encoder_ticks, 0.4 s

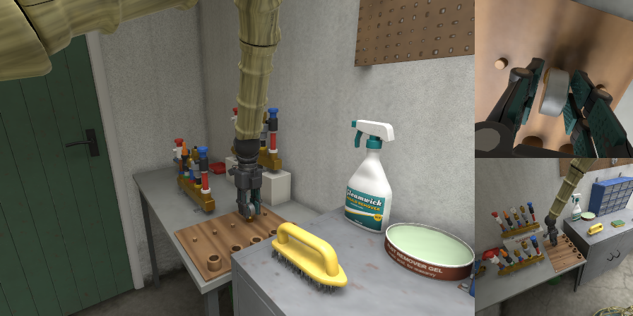R joints 120 27 11 97 -49 -32 -21, 748 -364 45, 0 -1 -100, 73 -69 0, 34. Torso joints 728. Camera 16 -543 449, 92 27 -28, 27 -96 -4
3418,2357,2173,3151,1491,1683,1810,34,728

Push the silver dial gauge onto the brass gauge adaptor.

3418,2357,2173,3151,1492,1683,1811,0,728
